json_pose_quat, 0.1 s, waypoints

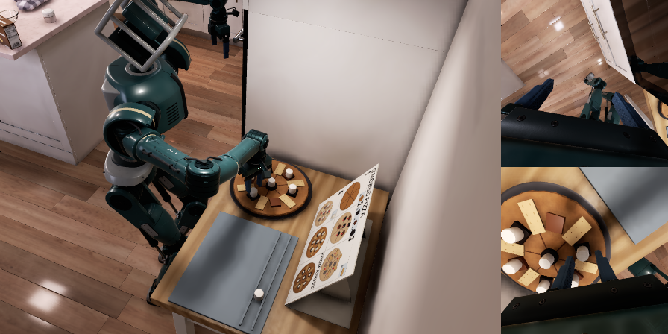R 417 -156 81, -1 0 -100, -73 -68 1, 39. L 221 444 264, 1 0 -100, 52 -85 0, 110. Base. Camera 459 -1181 1176, -4 71 -70, 100 8 3
{"right": {"position": [0.417, -0.156, 0.081], "rotation": [0.003, 0.916, -0.401, -0.002], "gripper": 0.039}, "left": {"position": [0.221, 0.444, 0.264], "rotation": [0.000, -0.962, -0.272, -0.003], "gripper": 0.110}, "base": [0.000, 0.000, 0.000]}

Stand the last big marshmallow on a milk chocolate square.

{"right": {"position": [0.425, -0.217, 0.081], "rotation": [-0.002, 0.915, -0.404, -0.004]}, "left": {"position": [0.220, 0.444, 0.264], "rotation": [-0.002, -0.963, -0.270, -0.002]}}
